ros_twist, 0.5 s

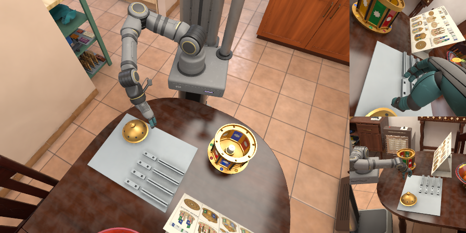R 406 -123 171, -4 -4 -100, 72 69 -6, 46, tips 13 10 104, 17 68 105, 4 69 105. Base. Camera 776 93 918, -48 -13 -87, -22 97 -2

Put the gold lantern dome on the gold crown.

twist: {linear: {x: 0.008, y: -0.142, z: -0.070}, angular: {x: 0.04, y: -0.06, z: -0.23}}
gripper: {position: 0.046}
thumb: {thumb_x: 0.000, thumb_y: 0.000, thumb_z: 0.000}
index: {index_x: 0.000, index_y: 0.000, index_z: 0.000}
middle: {middle_x: 0.000, middle_y: 0.000, middle_z: 0.000}
cmd_vel: {linear: {x: 0.000, y: 0.000}, angular: {z: 0.000}}
